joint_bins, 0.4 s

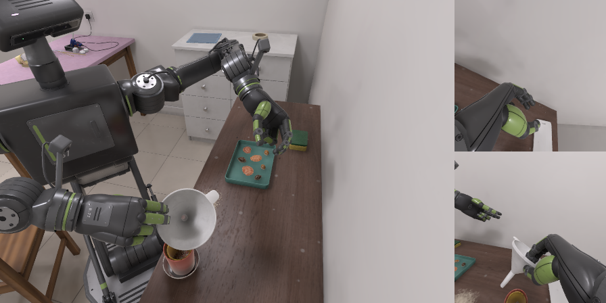R joints 94 30 -83 107 -100 34 -125, 448 111 250, -14 62 -77, 75 57 32, 0, tips 15 38 123, 23 52 124, 6 52 125, -10 43 56, -22 42 51. L joints 66 103 -44 129 79 -51 137, 445 368 312, 72 -63 -29, -47 -75 46, 30, tips 15 -24 125, 24 -69 125, 6 -69 125, -10 -40 66, -22 -39 60. Torso joints 337. Camera 777 79 660, -67 37 -65, 50 86 -2

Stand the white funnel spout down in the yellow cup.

129 140 119 149 102 112 97 0 128 128 128 128 128 128 128 128 128 128 128 128 128 128 128 128 128 127 128 127 129 128 80 128 128 128 128 128 128 128 128 128 128 128 128 128 128 128 129
